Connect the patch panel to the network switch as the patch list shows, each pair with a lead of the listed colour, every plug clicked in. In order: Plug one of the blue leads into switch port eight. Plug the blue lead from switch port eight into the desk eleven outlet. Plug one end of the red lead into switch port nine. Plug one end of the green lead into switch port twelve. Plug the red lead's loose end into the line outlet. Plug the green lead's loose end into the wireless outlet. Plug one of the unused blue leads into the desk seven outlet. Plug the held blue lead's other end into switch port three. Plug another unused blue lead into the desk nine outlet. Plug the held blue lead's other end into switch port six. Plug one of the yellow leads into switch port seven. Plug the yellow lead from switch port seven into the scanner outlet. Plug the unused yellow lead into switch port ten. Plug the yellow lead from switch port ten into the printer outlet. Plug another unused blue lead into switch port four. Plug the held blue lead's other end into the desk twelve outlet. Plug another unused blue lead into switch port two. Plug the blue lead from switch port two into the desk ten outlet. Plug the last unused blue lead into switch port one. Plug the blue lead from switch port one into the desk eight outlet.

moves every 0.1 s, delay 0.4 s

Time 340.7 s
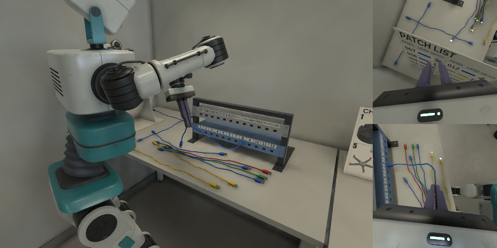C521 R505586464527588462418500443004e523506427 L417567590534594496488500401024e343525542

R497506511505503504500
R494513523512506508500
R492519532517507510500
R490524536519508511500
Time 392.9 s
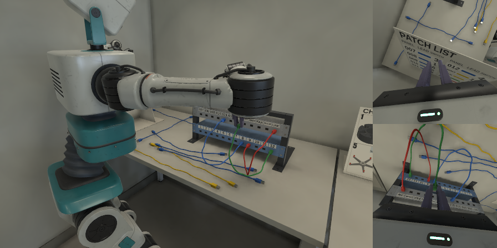C521 R561582458524587543414499550013e534522355 L417567590534594496489500401024e343526542

hold
R500500501
hold
hold
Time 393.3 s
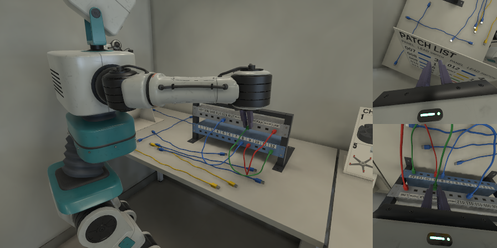C521 R572587467530587540420500560013e538523367 L417567590534594496489500401024e343526542

hold
hold
R501500502
R502500504
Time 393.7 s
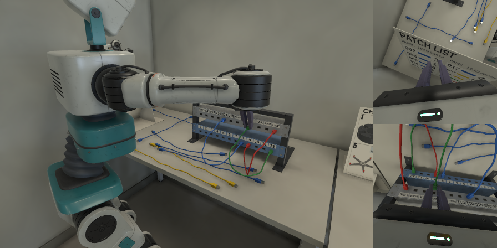C521 R572587468530586540420500560013e538524367 L417567590534594496489500401024e343526542

R503500505
R503500504
R503500504
R503500505
R503500505
R503500505
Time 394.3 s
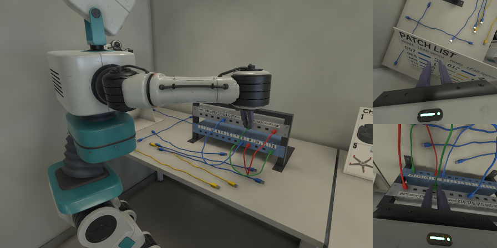C521 R573587469530587540420500560013e538524369 L417567590534594496489500401024e343526542

R504500506
R504500507
R503500506
R504500506
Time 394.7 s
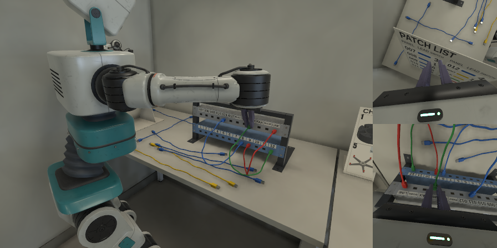C521 R575588471530587540420500560013e538524371 L417567590534594496488500401024e343526542

R505500507
R505500508
R504500507
R504500507
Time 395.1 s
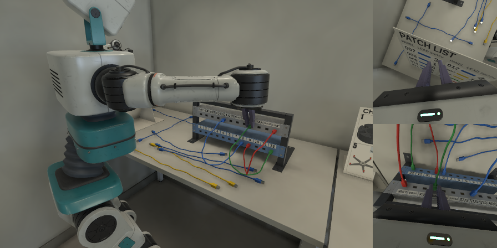C521 R575588472530587539420501560013e539524373 L417566590534594496488500401024e343526542

R505500509
R506500510
R501501501501500500500
R501500501502500499500
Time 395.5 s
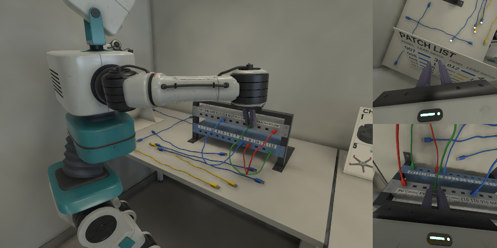C521 R576588473530587539420500560013e539524374 L416566590534594496488500401024e343526542

hold
hold
hold
hold
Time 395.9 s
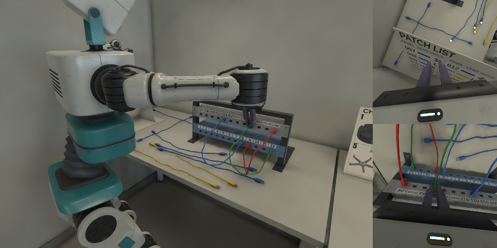C521 R576588473529588538420500560013e539524375 L416567590534594496489500401024e343526542

R501499503502500499500 L510493493500503501500
L520486485500508502500
L526482480501518505500
L527481478503527508500
L525481479504531509500
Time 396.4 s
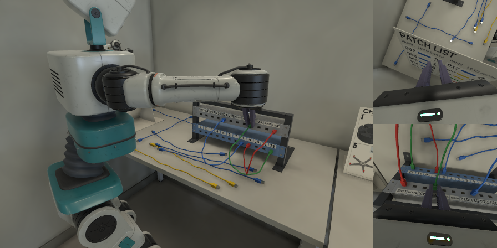C521 R576588473529587539420500560013e539524374 L417567590534594496489500401024e343526542

L523482481504531508500
L525482480505531507500e533470506
L527486477505532506500
L526502467503531503500
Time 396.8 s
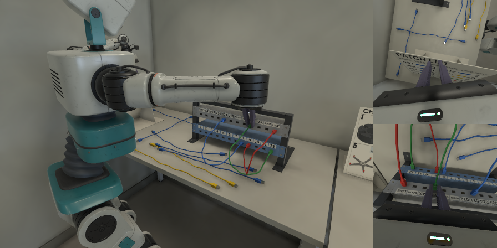C521 R576588473530587539420500560013e539524374 L427559582525596491463501407024e352516546

L524522457500530500500
L520531455497530498500
L517532457495531498500
L514530461494532498500e514502504
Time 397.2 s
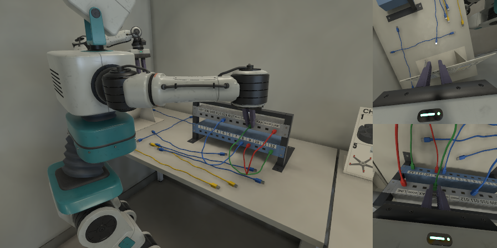C521 R576588473530587539420500560013e539524374 L438551572508599490424500435024e366504549

L512526466494532499500
L510523469494532500500
L509522471494532500500
L509522473494532501500
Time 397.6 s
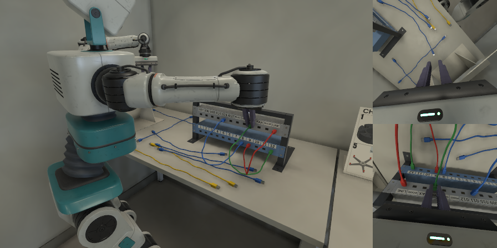C521 R576588473530587539420500560013e539524374 L447563553503599485403499478024e372505551

L508521474495533501500
L508520474495533502500
L508520475496532503500e536502498
L508520476496532503500e539501495
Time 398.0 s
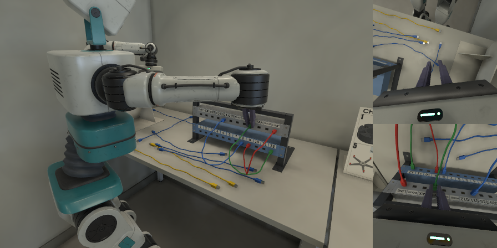C521 R576588473530587539420500560013e539524374 L452574539493597478404499527024e381505553

L507520476496532503500
L508521477497532504500
L509521477498533504500
L509521476499533504500
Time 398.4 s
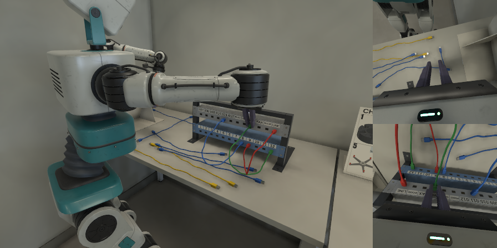C521 R576588473530587539420500560013e539524374 L455583527477595478429499571024e397507553

L509522475499532505500
L511524474500532505500
L513526472500532504500
L514528470501531504500
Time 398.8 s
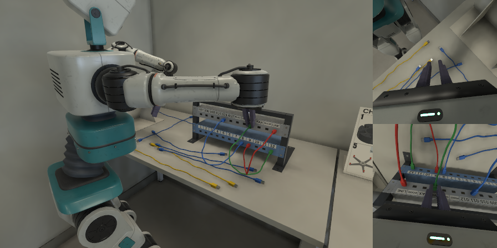C521 R576588473530587539420500560013e539524374 L459592516463592490473500596024e416510549

L515530470501528504500e541516463
L512528476501521502500
L508523484501513500500
L504514492500506500500
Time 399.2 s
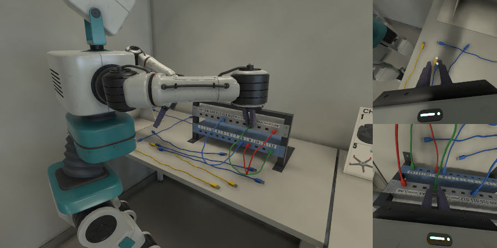C521 R576588473530587539420500560013e539524374 L463603504455589510523500597024e436516538

hold
hold
hold
L502511500500498500503
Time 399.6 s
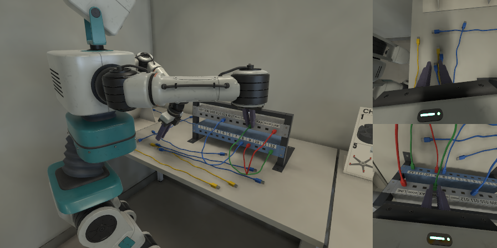C521 R576588473530587539420500560013e539524374 L468615494457586527553500585024e450523524

L502521500
L501524500500499500500
L501521500
L501513500500500499496
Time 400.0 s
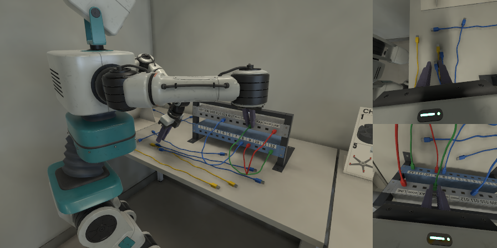C521 R576588473530587539420500560013e539524374 L469616493458586528555500584024e451524523

L501504500500500499500
hold
hold
hold
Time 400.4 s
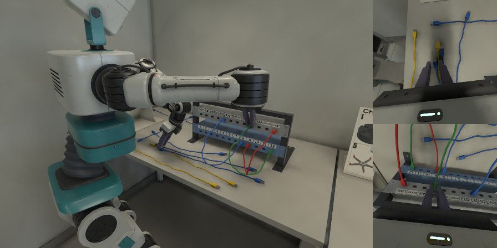C521 R576588473530587539420500560013e539524374 L469625493457586527553500585027e452530521

hold
L500501500
L500504500
L500505500
L500505500
L500504501
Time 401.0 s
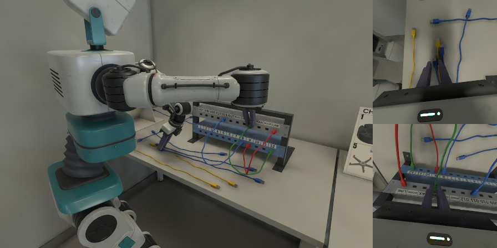C521 R576588473530587539420500560013e539524374 L470626493458587527553500585023e452531521

hold
L500501500
hold
hold
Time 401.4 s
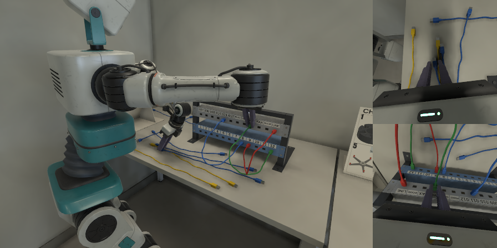C521 R576588473530587539420500560013e539524374 L469628493458587527553500585023e452532521

hold
hold
L500500500500500500478
hold
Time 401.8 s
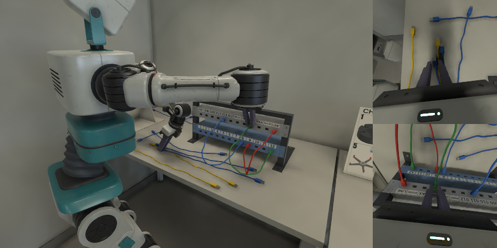C521 R576588473530587539420500560013e539524374 L469628493458587527553500585023e452532521

hold
hold
hold
hold
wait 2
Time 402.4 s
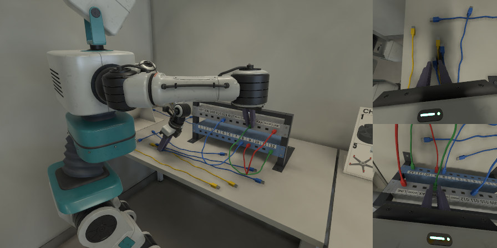C521 R576588473530587539420500560013e539524374 L469628493458587527553500585023e452532521

L500500501500500500515
L500500501500500500506
hold
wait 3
L502500499
